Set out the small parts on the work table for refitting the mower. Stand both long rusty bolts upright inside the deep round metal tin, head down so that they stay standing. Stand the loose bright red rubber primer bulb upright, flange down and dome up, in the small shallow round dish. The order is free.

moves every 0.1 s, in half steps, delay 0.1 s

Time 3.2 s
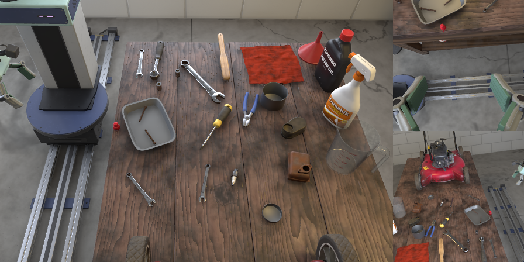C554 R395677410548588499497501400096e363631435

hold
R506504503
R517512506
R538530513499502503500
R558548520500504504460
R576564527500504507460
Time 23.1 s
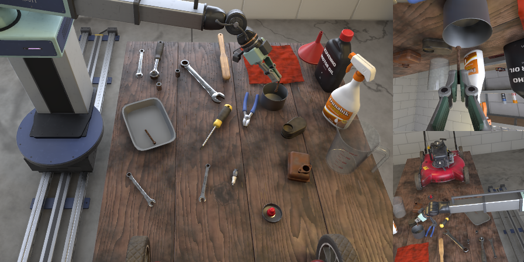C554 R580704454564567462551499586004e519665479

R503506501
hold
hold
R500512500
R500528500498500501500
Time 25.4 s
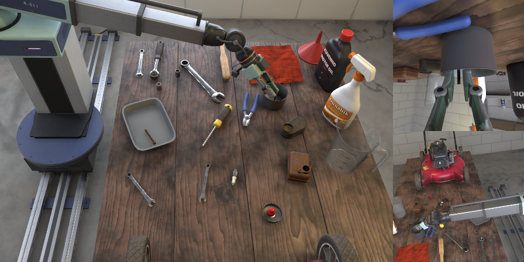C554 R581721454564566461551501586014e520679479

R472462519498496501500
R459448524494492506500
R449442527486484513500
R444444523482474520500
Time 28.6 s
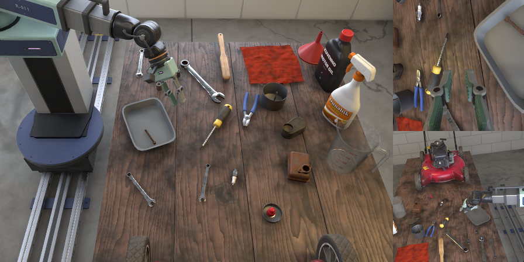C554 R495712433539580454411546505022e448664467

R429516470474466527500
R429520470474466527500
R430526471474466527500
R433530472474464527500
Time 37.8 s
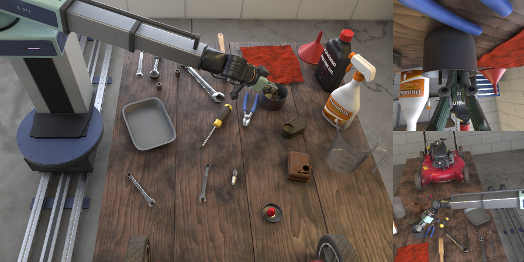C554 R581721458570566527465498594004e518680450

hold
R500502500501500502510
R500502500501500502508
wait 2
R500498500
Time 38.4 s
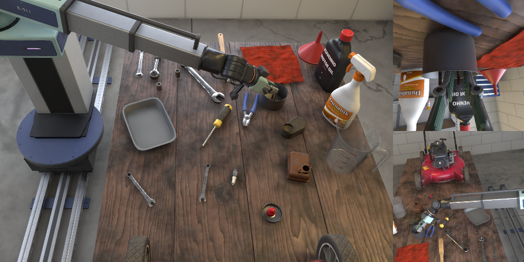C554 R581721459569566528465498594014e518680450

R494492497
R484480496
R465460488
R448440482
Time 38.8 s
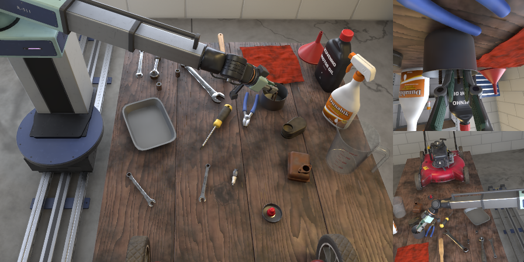C554 R579719458569567528465497594014e516678449

R431418473
R419406468500500500540
R419406468500500500540
R427414473500500500540
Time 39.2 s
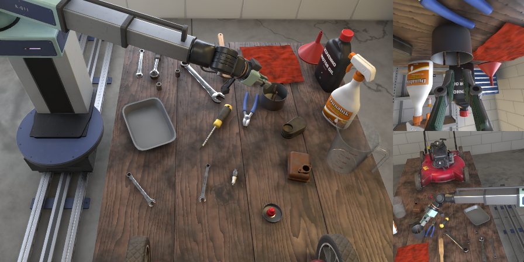C554 R569707454569566527465498594022e504665446

R444436479500500500540
R461456485500500500540
R479476491500500500540
R491488496
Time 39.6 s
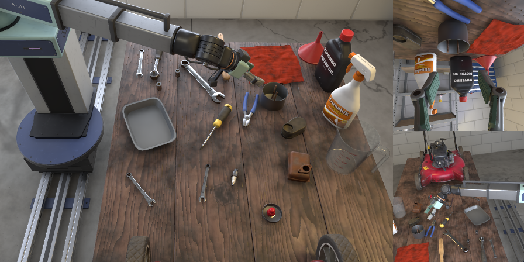C554 R560696450569567527465498594085e497657443

hold
hold
hold
hold
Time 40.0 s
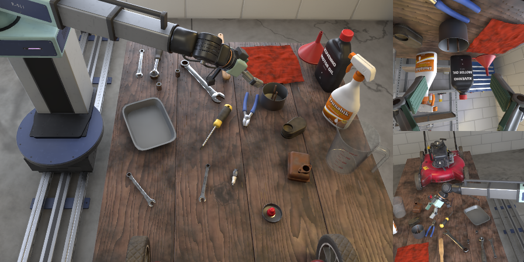C554 R559696450569567527465498594096e496657443

hold
hold
hold
hold
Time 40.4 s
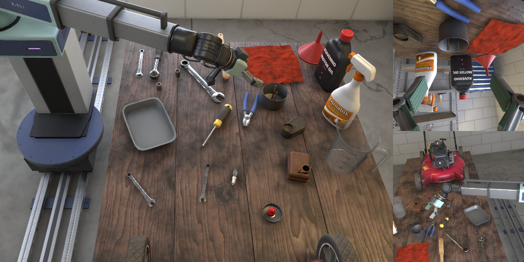C554 R559696450570567527465498594096e496657443

hold
hold
hold
hold
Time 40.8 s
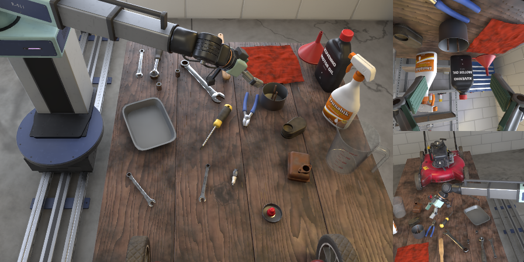C554 R559696450570567527465498594096e496657443

done
